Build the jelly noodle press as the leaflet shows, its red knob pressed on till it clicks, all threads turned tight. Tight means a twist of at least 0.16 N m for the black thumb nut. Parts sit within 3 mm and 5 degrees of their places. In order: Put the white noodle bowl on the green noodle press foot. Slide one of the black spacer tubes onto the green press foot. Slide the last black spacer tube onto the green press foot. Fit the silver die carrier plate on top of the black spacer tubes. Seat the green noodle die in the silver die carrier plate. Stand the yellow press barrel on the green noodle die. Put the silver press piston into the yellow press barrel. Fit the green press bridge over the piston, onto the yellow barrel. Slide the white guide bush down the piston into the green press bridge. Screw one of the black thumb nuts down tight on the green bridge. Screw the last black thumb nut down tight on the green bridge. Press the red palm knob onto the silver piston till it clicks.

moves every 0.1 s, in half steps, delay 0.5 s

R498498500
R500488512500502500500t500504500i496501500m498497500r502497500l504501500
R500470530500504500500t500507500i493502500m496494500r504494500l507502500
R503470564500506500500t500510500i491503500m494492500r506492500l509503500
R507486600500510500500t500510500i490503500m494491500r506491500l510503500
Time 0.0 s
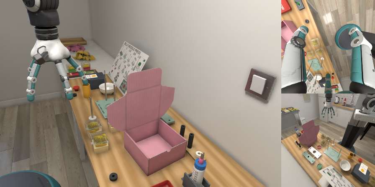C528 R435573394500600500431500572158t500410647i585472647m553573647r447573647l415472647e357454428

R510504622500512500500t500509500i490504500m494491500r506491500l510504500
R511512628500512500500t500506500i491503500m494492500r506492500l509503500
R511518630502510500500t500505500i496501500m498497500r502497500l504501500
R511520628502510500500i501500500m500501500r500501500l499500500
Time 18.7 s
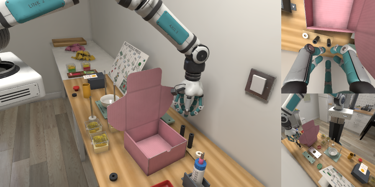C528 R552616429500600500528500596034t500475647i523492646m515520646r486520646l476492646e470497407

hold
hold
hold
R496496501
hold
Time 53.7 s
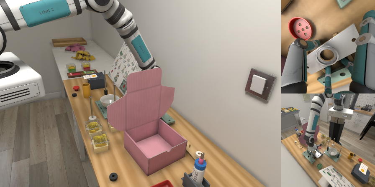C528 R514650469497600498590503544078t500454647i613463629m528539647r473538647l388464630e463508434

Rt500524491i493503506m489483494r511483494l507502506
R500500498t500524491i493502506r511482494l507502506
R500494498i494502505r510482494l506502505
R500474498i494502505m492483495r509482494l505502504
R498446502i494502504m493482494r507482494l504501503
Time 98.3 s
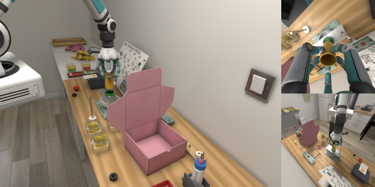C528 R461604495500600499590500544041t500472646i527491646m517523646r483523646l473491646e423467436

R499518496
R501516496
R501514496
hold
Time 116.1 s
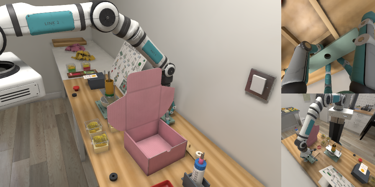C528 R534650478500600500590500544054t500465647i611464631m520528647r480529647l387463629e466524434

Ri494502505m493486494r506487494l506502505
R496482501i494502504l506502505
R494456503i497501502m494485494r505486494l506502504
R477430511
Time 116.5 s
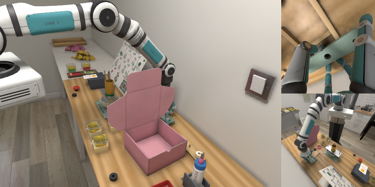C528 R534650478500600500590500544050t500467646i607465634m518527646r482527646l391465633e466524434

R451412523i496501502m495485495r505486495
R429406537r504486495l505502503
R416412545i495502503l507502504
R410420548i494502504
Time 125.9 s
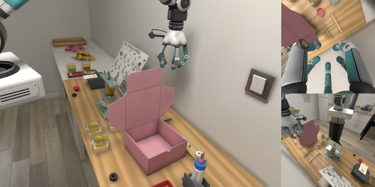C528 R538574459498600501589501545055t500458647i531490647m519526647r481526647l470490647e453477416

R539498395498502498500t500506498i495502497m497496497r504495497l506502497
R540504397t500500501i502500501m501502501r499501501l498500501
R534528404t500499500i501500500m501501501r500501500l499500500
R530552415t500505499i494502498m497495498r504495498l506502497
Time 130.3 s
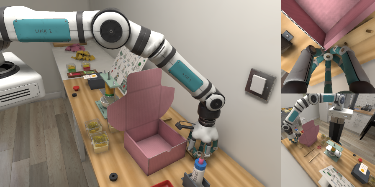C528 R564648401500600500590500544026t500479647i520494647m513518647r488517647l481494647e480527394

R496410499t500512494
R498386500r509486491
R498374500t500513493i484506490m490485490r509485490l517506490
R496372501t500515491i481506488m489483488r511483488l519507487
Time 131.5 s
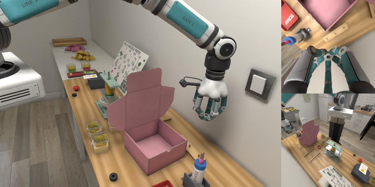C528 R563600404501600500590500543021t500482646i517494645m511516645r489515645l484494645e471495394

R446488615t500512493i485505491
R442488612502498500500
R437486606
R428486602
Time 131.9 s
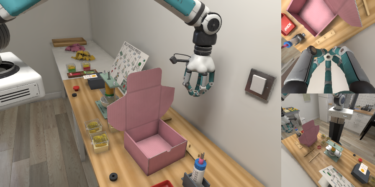C528 R555588425500600499590500543022t500481646i517494645m511516645r489515645l483494646e464485402

R419486595
R410486586
R402486575
R395486568
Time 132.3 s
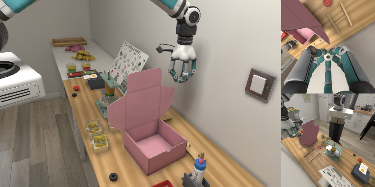C528 R543586450501600500590500544022t500481646i518494645m511516645r489515645l483495646e458481413

R389486557
R386486547
R380488540l515506491
R380488534t500513493i484505491m491484490r508485491
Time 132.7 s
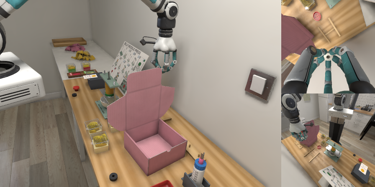C528 R526583471501600500590499544022t500481646i518494645m511516645r489515645l483495646e449475421

R379488530t500515491i481506489m490482488r510483489l518508489
R379490530t500517490i479507487m488480486r511481487l521508487
R381498530t500515491i481506489m490482488r509483489l518508489
R391508526t500517490i479507487m488480486r511481487l520508487
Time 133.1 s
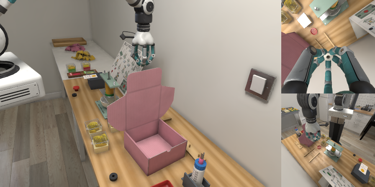C528 R502580483501600500590499544022t500481646i518494645m511516645r489515645l483495646e437467425

R422522518t500518489i478507486m487479485r512480486l522509486
R457532508t500515491i481506488m489482487r510483488l518508488
R484522500t500514492i484505490m491483489r508485490l516507490
Rt500512493i485505491m492485490r507486492l514506491
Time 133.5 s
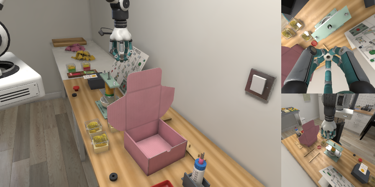C528 R475579491501600500590499544022t500482645i517494645m511516645r489515645l483495646e423460424

R499498496
hold
hold
hold
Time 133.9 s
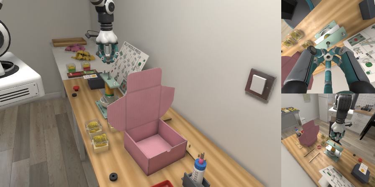C528 R460584495501600500590499544022t500482645i517494645m511516645r489515645l483495646e417459426

R501498496
R503500495
hold
hold
hold
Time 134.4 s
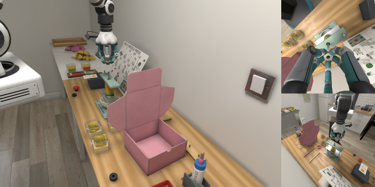C528 R460584495501600500590499544022t500481645i517494645m511516645r489515645l483495646e417459427

R501516496
R501534496498500502500
R502538498
R502532498
R499522496
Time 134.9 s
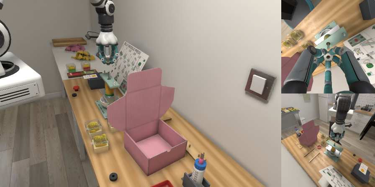C528 R461585495500600500590499544022t500481645i517494645m511516645r489515645l483495646e418459427

R499516496
R499508496
hold
hold
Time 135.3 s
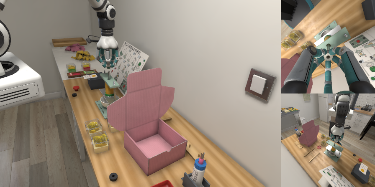C528 R461591495499600499590501544022t500481645i517494645m511516645r489515645l483495646e420462430

hold
R500520498
R498544498
R498548498t500513493m493485491r506485492l514507492
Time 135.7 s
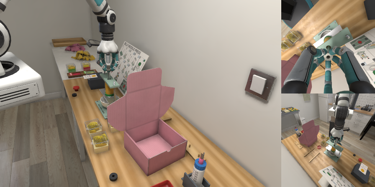C528 R461595495499600499590501544022t500481645i517494645m511516645r489515645l483495646e421463432

R500538498
R499526496
R499518496
hold
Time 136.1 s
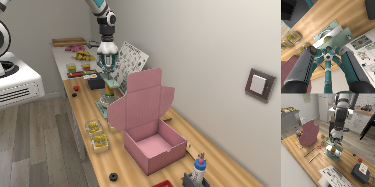C528 R461598495500600499590501544022t500481645i517494645m511516645r489515645l483495646e421464433

Rt500515491i483506490m491483489r508483489l517507490
R499504496t500517490i481506488m490481487r510481487l519508488
Rt500519488i479507486m488479485r511479485l522509485
R499502496r511480486l521509486
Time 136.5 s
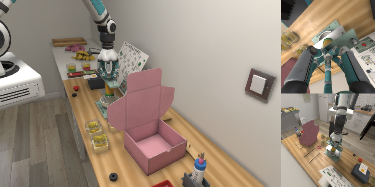C528 R461606495500600499590501544022t500482645i517494645m511516645r489515646l483495646e424468437

R499496496501500508500
R497492496502498516500t500518489
R497496496t500516491i482506489m491481488r509482489l518507489
R497500496501500504500t500514492i485505491m493483490r507484491l515506491
R499504496t500516490i482506489m491481488r509482489l517507489
R501504496t500518489i480506487m490479486r510480487l520508487
R505504495i479507486m489479485r511480486l521509486
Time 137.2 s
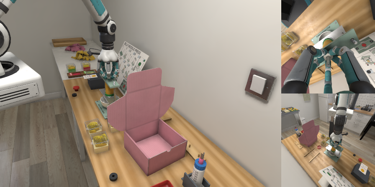C528 R461606495496600500589504544021t500482645i517494645m511516645r489515645l483495645e425469437

R507504495m489479486
R509504495
R507504495
R503504495501500492500
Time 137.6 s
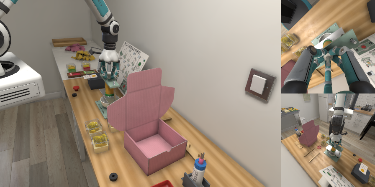C528 R461606495493600501589506545022t500482645i517494645m511516645r489515645l483495645e426469437

R497502496500500484500
R493502497498500486500
R492502499
hold
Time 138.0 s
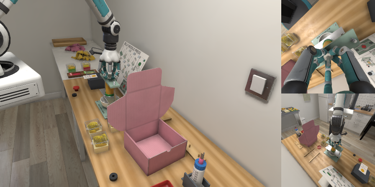C528 R462606495492600500589507545021t500482645i517494645m511516645r489515645l484494645e427469437

hold
hold
R497500496t500510495i488503494m494489494r506490494l510505494
R497498496t500499500i499500500m500499500r500499500l501500500
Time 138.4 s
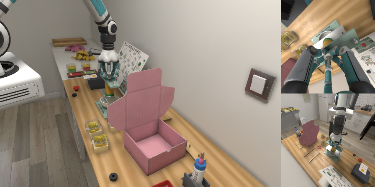C528 R461606495499600500589501545021t500482645i518494645m511516645r489515645l484494645e424468437

Ri501500500m501500500r499500500l499500500
R500496498t500499500m501500500
R500478498i501500499m501500499r500500499l500500499
R500462498t500499499m501500499r500500499l500500499
R500468498t500496499i503499499m502503499r498503499l497499499
Rt500495501i505498501m502503501r497504501l494498501
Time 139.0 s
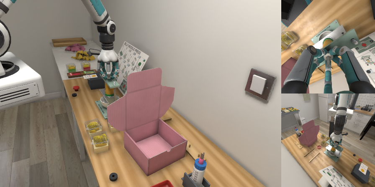C528 R461606495500600500589500545024t500481646i518494645m511517646r488516646l482494646e424468437

Rt500495501m503503501r497504501l494498501
R500500498t500497501i504498501m502502501r498503501l495499501
Rt500500501i501499501m501500501r500501501l500500501
R499500496500502500500t500505501i497501501m498497501r502497501l505502501
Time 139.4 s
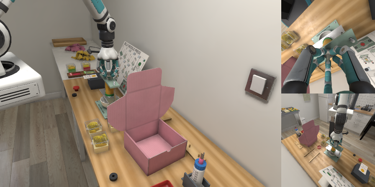C528 R461602495500600500589500545025t500480645i519494645m512517645r488516645l482494645e423466435

R501502496t500508501i493502501m495494501r505494501l508503501
R504504497t500510500i490503501m494492500r506491500l510503500
R502502498t500506500i495502500m496496500r503495500l506502500
Rt500505499i495502499m497495499r503495499l505501499
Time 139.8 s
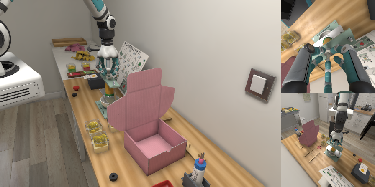C528 R461601495500600500589500545035t500474646i524492645m515521646r485521646l476492646e422466435

R499500496t500503499i495502498m497496498r503496498l505502498
R500502498t500509495i488504493m492489493r508490493l513504493
R500504498t500501500i498501500m499499500r501499500l501500500
R500506498t500504498i495502497m497495497r503495497l506502496
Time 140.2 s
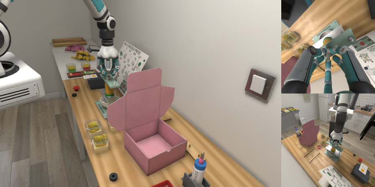C528 R461602495500600499590500544023t500481647i519493647m512516647r489516647l482494647e423466435

R499508496t500507496i490503494m493491494r506491494l511504493
R499510496t500510494i487504491m492488491r508488491l514505490
R499512496t500507496i490503493m493491493r507491493l511504493
R501516496i490503494m493491493l511504493
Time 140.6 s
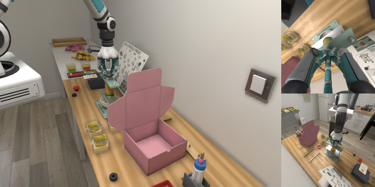C528 R461602495500600499590500544009t500487646i512496645m507510645r493510645l489496645e423466435

R501520496500500502500t500508496i488504493m492490492r508490492l513505492
R499524496t500509495i486504492m491488491r509488491l515505491
R499528496i486505491m491488491r509487491l515505490
R497532496
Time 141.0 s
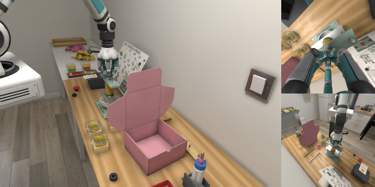C528 R461603495500600500590500544005t500490644i510497644m506509644r494508644l490497644e423467436

R497538496r509488491
R502500502500500500500
Rt500510494i485505490m490487490r510487490l516505489
hold
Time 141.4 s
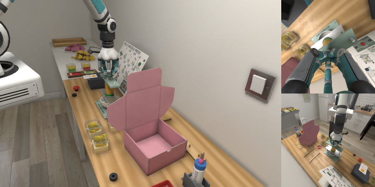C528 R461604495500600500590500544005t500490644i510497644m506508644r494508644l491497644e424467436

hold
Rl516506489
hold
Rr509488490l516506490
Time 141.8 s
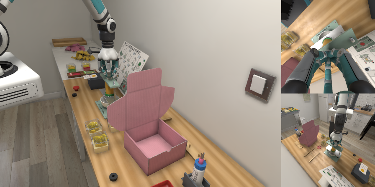C528 R461603495500600500590500544005t500490644i510497644m506508644r494508644l491497644e424467436

Rt500505498i493502496m495494496r505494496l508503496
Rt500499500i499500500m500499500r501500500l501500500
R502500498i501500500m500501500r500501500l499500500
Rm500501500r500501500
R499500496t500500499i501500499m500501499r499501499l499500499
R499496496t500499499i501500499m501501499l499500499
R499488496t500494500i506498500m504505500r496505500l494498500
R499474496t500487501i511497501m507510501r493509501l488496501
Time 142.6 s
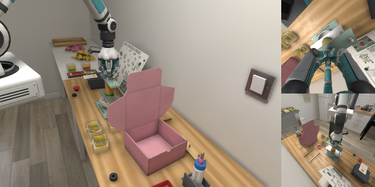C528 R461603496500600500590500544006t500488645i511496644m507509644r494509644l490496645e424467436

R499464494t500485502i513496502m508511502r492511502l486496502
R499458494t500490502i510497502m506509502r494509502
R499468494i506498502
Rm502502501r498503501
Rm501501501
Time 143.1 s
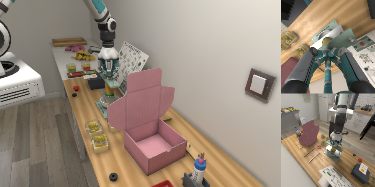C528 R461602496500600500590500544014t500485644i514495644m509512644r491512644l486495644e423466435

hold
R500498498t500499500i501500500m501501500
R498486498500490500500r499501500l499500500
R496468499500476500500
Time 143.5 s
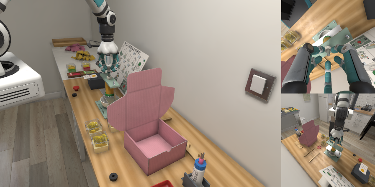C528 R461595495500600501590500544037t500472646i525492646m515521646r485521646l474492646e421463432

R484458504500458500500
R468462513500440500500
R455482521500430500500
R447506526500426500500
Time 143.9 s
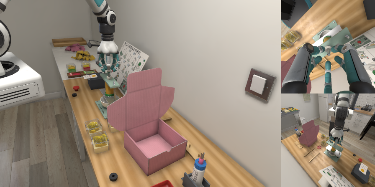C528 R461595495500600500589500545040t500472647i526492646m517523646r484522646l474491646e421463432

R436530532500426500500
R426546535502426500500
R421556538502426500500
R417562538500426502500
